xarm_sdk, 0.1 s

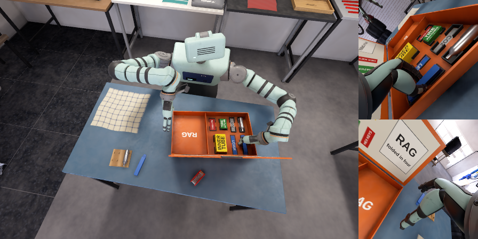R 557 -99 190, 0 0 -100, 100 0 0, 81, tips 13 -10 103, 18 89 104, 3 90 105. L 539 306 20, -2 6 -100, -11 99 6, 15, tips 13 -25 104, 17 -52 105, 4 -52 105. Base. Camera 929 -3 879, -49 -6 -87, -16 99 2
right.set_servo_cartesian([556.8, -99.3, 190.1, -179.9, 0.1, 90.0])
right.set_gripper_position(850)
right.move_thumb(12.6, -10.4, 103.3)
right.move_index(17.8, 89.0, 104.3)
right.move_middle(3.4, 89.6, 105.3)
left.set_servo_cartesian([539.0, 306.4, 20.4, 176.5, -0.8, -173.7])
left.set_gripper_position(155)
left.move_thumb(13.5, -24.7, 103.9)
left.move_index(17.0, -52.1, 104.7)
left.move_middle(4.0, -52.0, 104.9)
base.move(0.0, 0.0, 0.0)

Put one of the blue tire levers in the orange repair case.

right.set_servo_cartesian([557.1, -99.4, 190.0, -179.8, 0.1, 90.0])
left.set_servo_cartesian([539.5, 308.0, 18.3, 179.9, -0.7, -173.8])
left.set_gripper_position(2)
left.move_thumb(14.1, -42.7, 97.4)
left.move_index(18.0, -42.0, 101.6)
left.move_middle(3.0, -45.9, 102.8)
base.move(0.1, 0.1, 0.0)
